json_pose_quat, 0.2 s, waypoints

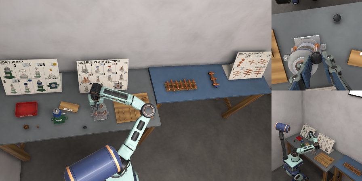R 465 85 189, 0 0 -100, -11 99 0, 25. Base. Camera -142 161 1598, 44 -25 -86, -20 -96 18
{"arm": {"position": [0.465, 0.085, 0.189], "rotation": [0.002, -0.054, 0.999, -0.001], "gripper": 0.025}, "base": [0.000, 0.000, 0.000]}

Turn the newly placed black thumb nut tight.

{"arm": {"position": [0.464, 0.087, 0.188], "rotation": [0.002, 0.180, 0.984, -0.001], "gripper": 0.016}}
